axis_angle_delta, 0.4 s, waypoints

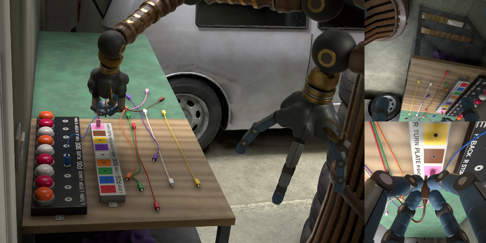R 718 -361 132, -1 -41 -91, 71 -65 28, 17, tips 0 -18 179, 17 0 179, 1 19 179, -19 -1 179. L 395 368 322, 5 -20 -98, 53 83 -15, 195, tips 0 110 179, 110 0 179, 0 -110 179, -110 0 179. Base. Camera 892 1336 885, -23 -88 -42, -97 21 10

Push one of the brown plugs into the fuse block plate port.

right position: 1.8 -0.6 -5.9; rotation: -1.00 -0.04 0.00 14.9; gripper: 0.2; thumb: 0.0 -0.1 0.0; index: 0.0 0.0 0.0; middle: -0.7 -0.8 -0.4; ring: 0.8 0.7 -0.4
left position: 0.0 0.0 0.0; rotation: -0.97 -0.25 0.09 0.1
base: 0.0 0.0 0.0
